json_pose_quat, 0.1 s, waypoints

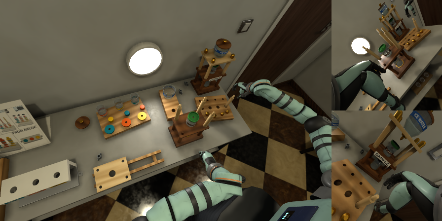R 576 -466 190, 0 0 -100, 91 -41 0, 48, tips 12 9 104, 20 70 105, 5 69 105. L 376 29 273, 0 0 -100, -94 34 0, 60, tips 13 11 103, 13 -87 105, 5 -37 63. Base. Camera 390 287 965, 37 -34 -87, -58 -81 7
{"right": {"position": [0.576, -0.466, 0.190], "rotation": [0.001, 0.840, 0.542, 0.002], "gripper": 0.048, "thumb": [0.012, 0.009, 0.104], "index": [0.020, 0.070, 0.105], "middle": [0.005, 0.069, 0.105]}, "left": {"position": [0.376, 0.029, 0.273], "rotation": [0.001, 0.574, -0.819, 0.001], "gripper": 0.060, "thumb": [0.013, 0.011, 0.103], "index": [0.013, -0.087, 0.105], "middle": [0.005, -0.037, 0.063]}, "base": [0.000, 0.000, 0.000]}

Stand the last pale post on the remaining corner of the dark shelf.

{"right": {"position": [0.575, -0.466, 0.178], "gripper": 0.042, "thumb": [0.012, 0.015, 0.104], "index": [0.020, 0.065, 0.105], "middle": [0.005, 0.064, 0.105]}, "left": {"index": [0.013, -0.089, 0.104]}, "base": [0.000, 0.000, 0.001]}
